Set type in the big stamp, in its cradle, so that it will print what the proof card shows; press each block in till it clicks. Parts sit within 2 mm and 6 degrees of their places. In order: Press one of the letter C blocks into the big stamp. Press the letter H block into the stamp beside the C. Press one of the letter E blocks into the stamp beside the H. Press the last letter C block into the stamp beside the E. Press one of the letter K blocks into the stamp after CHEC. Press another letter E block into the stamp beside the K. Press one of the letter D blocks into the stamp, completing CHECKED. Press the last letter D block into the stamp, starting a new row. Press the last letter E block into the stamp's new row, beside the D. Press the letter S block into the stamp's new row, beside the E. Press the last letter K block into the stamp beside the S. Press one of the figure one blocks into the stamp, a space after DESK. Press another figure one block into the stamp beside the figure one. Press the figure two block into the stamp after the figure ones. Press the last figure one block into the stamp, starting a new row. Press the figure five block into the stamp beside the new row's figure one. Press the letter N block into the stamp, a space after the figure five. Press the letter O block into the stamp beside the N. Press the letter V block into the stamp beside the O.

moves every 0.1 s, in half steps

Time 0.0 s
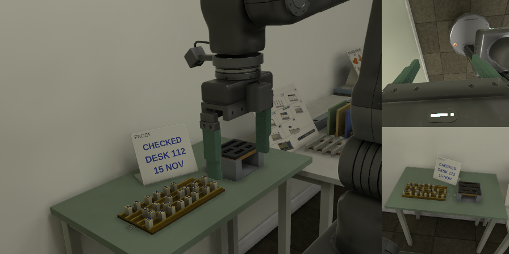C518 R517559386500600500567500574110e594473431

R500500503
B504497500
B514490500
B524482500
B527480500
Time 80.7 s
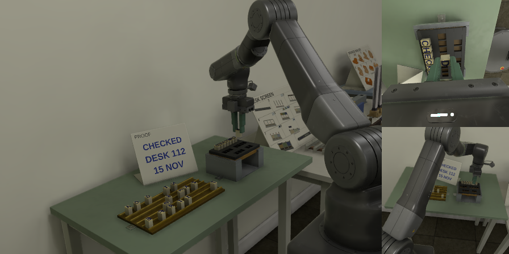C518 R539617597500600499575500434019e554513516

R536518551
R523522532502502501500
R511522515
R503520503
R500512497
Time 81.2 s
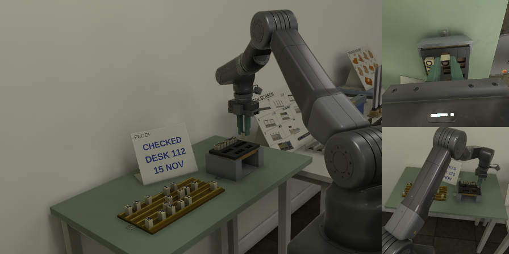C518 R543623604500600500575500433019e556520522

hold
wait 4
R498496496
hold
hold
hold
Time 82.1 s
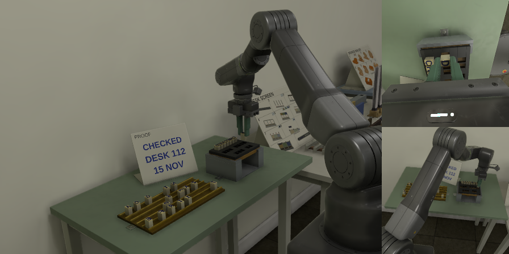C518 R543623604500600500575500433019e556520522

R501508496
R501516496
R500516497
R500510497
R500506497
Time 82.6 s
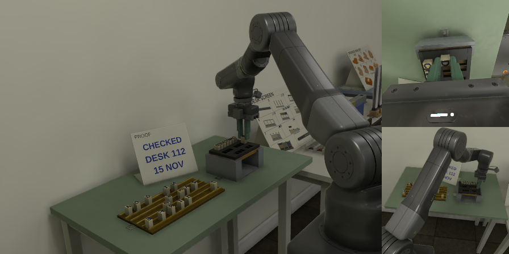C518 R543626603500600500575500433019e555522523

R500508497
R500514497
R500516497
R500516497
R500516497
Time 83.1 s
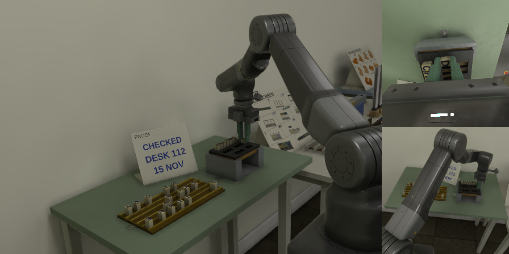C518 R543628604500600500575501433019e555523524

R500518497
hold
hold
R500510497500500500510
R500502497500500500508
R500500497
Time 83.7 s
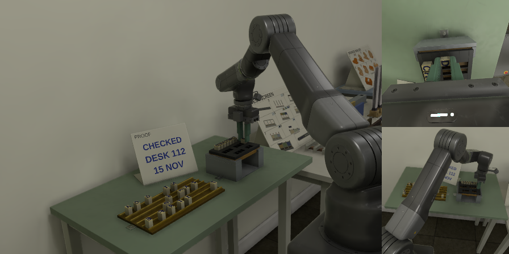C518 R543628604500600500575500433021e555523524

hold
hold
hold
hold
hold
R500488497
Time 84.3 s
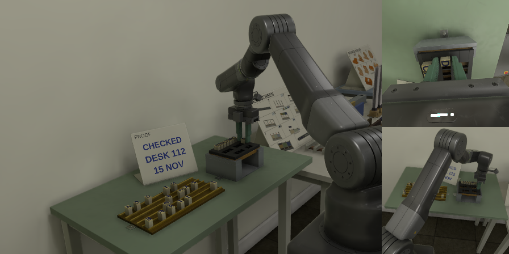C518 R543629604500600500575500433027e555523524

R501476496
R496460492
R488450483
R471450460
R455458436
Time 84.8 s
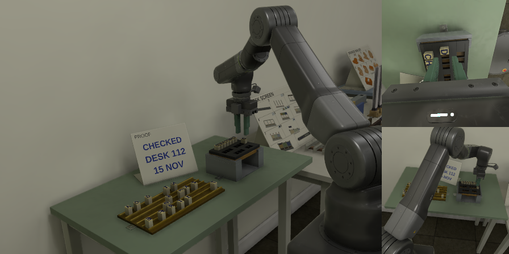C518 R540619600500600500574501433027e555516519

R438470415500502500500
R429480401
R424492395500502500500
R424498392500502500500
R424504392498502499500
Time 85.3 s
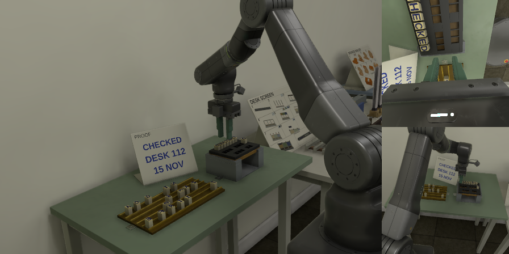C518 R521615574500600501573501432027e547503502

R422508393498502499500
R424512395499504502500
R424514395
R425516396500502500500
R425518396500502500500
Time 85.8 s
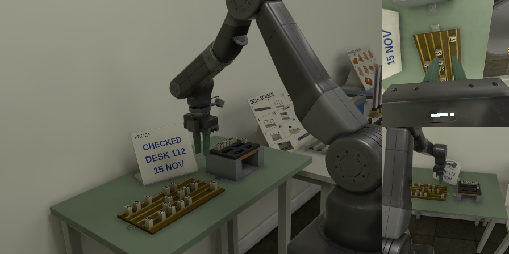C518 R501619547500600500572500430027e537498487

R425520396
R425524396499502502500
R425526396
R427528397500502500500
R426532399500502500500
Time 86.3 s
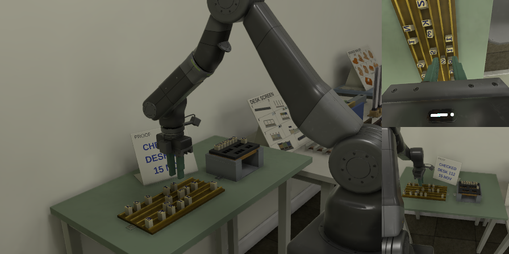C518 R480625519500600501570500429027e525499474

R429536401499502502500
R434538408499502502500
R441538417499504502500
R455540436
R471538457
